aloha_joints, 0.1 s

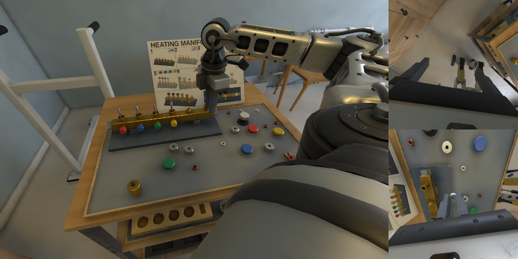R joints 78 86 -74 111 -89 95 -41, 360 -415 955, 0 0 -100, -91 41 1, 15. L joints -25 125 38 115 122 -83 43, 364 275 1073, 0 0 -100, 0 -100 0, 110. Torso joints 391. Base. Head -47 43. Camera 97 -60 1269, 50 -53 -69, -73 -69 0
[-0.437, 2.188, 0.667, 2.016, 2.129, -1.457, 0.747, 1.00, 1.369, 1.496, -1.295, 1.930, -1.553, 1.649, -0.711, 0.14, 0.391, 0.000, 0.000, 0.000, -0.814, 0.756]

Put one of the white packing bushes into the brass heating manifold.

[-0.438, 2.187, 0.666, 2.017, 2.128, -1.455, 0.747, 1.00, 1.427, 1.288, -1.327, 1.822, -1.579, 1.687, -0.885, 0.11, 0.392, 0.000, 0.000, 0.000, -0.814, 0.756]
